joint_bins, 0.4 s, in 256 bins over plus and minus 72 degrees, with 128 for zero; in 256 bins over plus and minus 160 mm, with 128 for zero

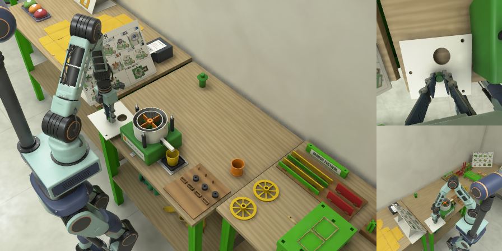R joints -23 36 15 127 -26 20 55, 332 228 832, 0 0 -100, 10 -99 0, 22. Torso joints 383. Base. Camera -288 -1111 2264, 44 53 -72, 77 -64 0

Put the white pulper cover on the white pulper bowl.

151 103 152 127 145 155 110 0 128 128 128 128
